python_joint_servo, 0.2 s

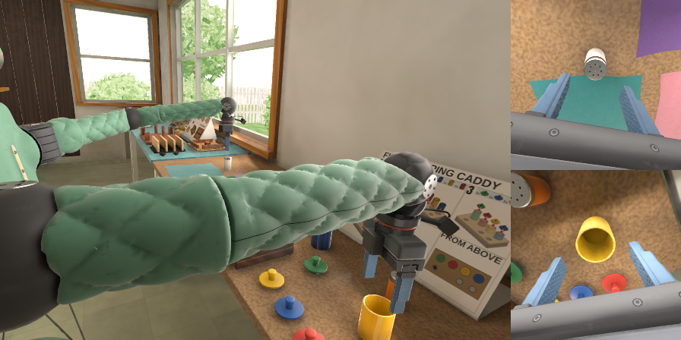R joints 103 40 -103 66 -79 90 -155, 978 -379 890, 0 0 -100, 0 -100 0, 82. L joints 99 76 -89 87 92 -100 11, 738 699 909, 0 0 -100, 0 -100 0, 65. Torso joints 456. Base. Camera 676 -787 1235, 14 95 -29, 99 -13 5
right.servo_j([1.800, 0.690, -1.796, 1.147, -1.383, 1.569, -2.705])
right.gripper.move(0.082)
left.servo_j([1.733, 1.318, -1.548, 1.514, 1.599, -1.744, 0.196])
left.gripper.move(0.065)
torso.move(0.456)
base.move(0.000, 0.000, 0.000)

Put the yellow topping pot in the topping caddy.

right.servo_j([1.795, 0.690, -1.796, 1.146, -1.385, 1.564, -2.706])
